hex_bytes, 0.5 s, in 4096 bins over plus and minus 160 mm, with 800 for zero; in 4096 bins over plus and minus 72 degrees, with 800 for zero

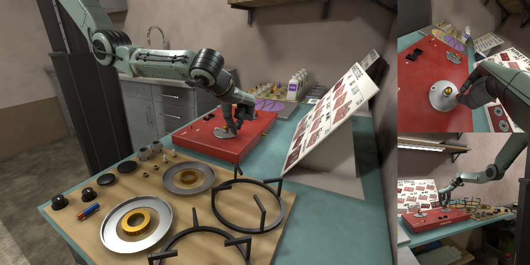R 115 286 638, 7 99 10, 77 -11 63, 0, tips 19 44 149, 22 70 150, 9 54 76, -14 51 68. Base. Camera 373, -2 43 90, 100 4 0

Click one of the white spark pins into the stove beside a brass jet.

800800800800800800ED080A7928027F884C8017F47EB8988017DE889800800800
